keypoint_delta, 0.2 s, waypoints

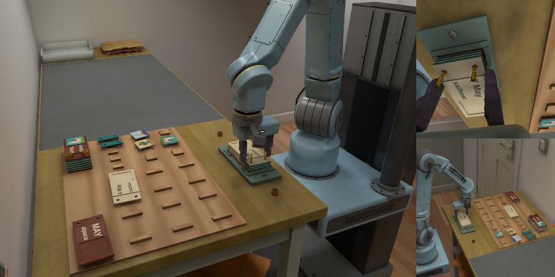R 85 420 732, -1 100 -1, -92 -1 -40, 57. Camera 1247, 0 45 89, 100 1 0

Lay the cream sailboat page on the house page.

R500500500513501507487500494
